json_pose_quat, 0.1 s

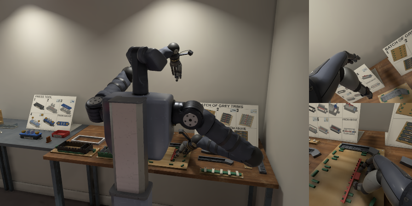R 396 -111 29, 0 61 -79, 100 -1 0, 22, tips 15 21 124, 15 73 125, 6 44 74, -10 40 66, -22 39 59. L 614 -82 465, 0 0 -100, -100 0 0, 96, tips 15 12 123, 21 -106 124, 4 -106 125, -13 -107 122, -28 -104 102. Base. Camera -929 -317 705, 94 24 -25, 25 -97 -2
{"right": {"position": [0.396, -0.111, 0.029], "rotation": [0.229, -0.672, -0.666, -0.230], "gripper": 0.022, "thumb": [0.015, 0.021, 0.124], "index": [0.015, 0.073, 0.125], "middle": [0.006, 0.044, 0.074], "ring": [-0.010, 0.040, 0.066], "little": [-0.022, 0.039, 0.059]}, "left": {"position": [0.614, -0.082, 0.465], "rotation": [0.000, -0.707, 0.707, 0.001], "gripper": 0.096, "thumb": [0.015, 0.012, 0.123], "index": [0.021, -0.106, 0.124], "middle": [0.004, -0.106, 0.125], "ring": [-0.013, -0.107, 0.122], "little": [-0.028, -0.104, 0.102]}, "base": [0.000, 0.000, 0.000]}

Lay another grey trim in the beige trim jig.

{"right": {"position": [0.397, -0.111, 0.029], "rotation": [0.228, -0.672, -0.666, -0.230], "gripper": 0.010, "thumb": [0.015, 0.031, 0.124], "index": [0.016, 0.063, 0.125], "middle": [0.006, 0.044, 0.075], "little": [-0.021, 0.039, 0.060]}}
